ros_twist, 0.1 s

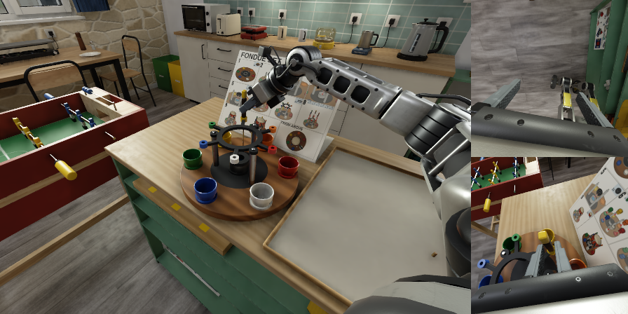R 588 -414 178, 67 22 -71, 31 -95 0, 21. L 330 330 231, 0 0 -100, 0 -100 0, 110. Base. Head -34 37. Camera 112 -49 452, 66 -45 -61, -56 -83 0

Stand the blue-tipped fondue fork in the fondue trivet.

right_twist: {linear: {x: -0.075, y: -0.014, z: 0.071}, angular: {x: -0.01, y: 0.06, z: 0.04}}
right_gripper: {position: 0.021}
left_twist: {linear: {x: 0.000, y: 0.000, z: 0.000}, angular: {x: 0.00, y: 0.00, z: 0.00}}
left_gripper: {position: 0.110}
cmd_vel: {linear: {x: 0.000, y: 0.000}, angular: {z: 0.00}}
head: {pan: 0.00, tilt: 0.00}
